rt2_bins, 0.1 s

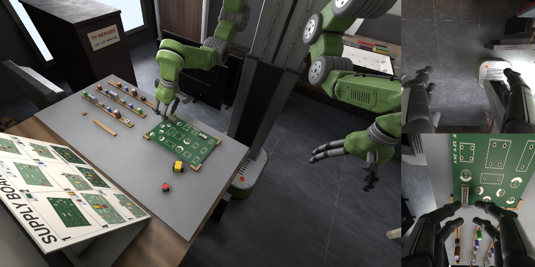R 458 -229 62, 2 -19 -98, 100 9 0, 24, tips 18 -19 146, 18 20 146, -18 16 146, -18 -17 146. L 370 379 117, 0 0 -100, 0 -100 0, 126, tips 18 74 147, 18 -74 147, -18 -74 147, -18 74 147. Base. Camera 844 175 579, -56 -33 -76, -57 82 5

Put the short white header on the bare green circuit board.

0 135 122 129 124 128 148 203 128 128 128 128 128 128 128 128 128 128 128 128 128 128 128 128 128 128 0 128 128 128 128 128 128 128 128 128 128 128 128 128 128 128
